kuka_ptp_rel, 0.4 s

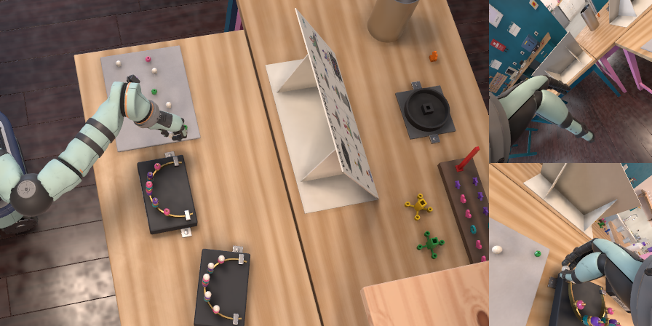R joints 71 80 -46 98 86 -94 92, 610 -388 79, 1 0 -100, 89 -46 1, 7, tips 12 30 105, 20 49 106, 5 50 105. L joints 108 75 -45 104 131 -128 99, 513 225 315, 0 0 -100, -100 0 0, 81, tips 13 10 103, 18 -89 104, 3 -90 105. Torso joints 161. Base. Camera 340 -1145 1874, 21 32 -92, 93 -34 9

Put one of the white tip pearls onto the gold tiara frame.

R: PTP_REL {A1 -8.14, A2 12.74, A3 3.45, A4 5.70, A5 3.04, A6 9.33, A7 -5.90}
R: GRIP(0.0)
L: PTP_REL {A1 -0.07, A2 -0.10, A3 0.01, A4 -0.13, A5 -0.10, A6 0.02, A7 -0.10}
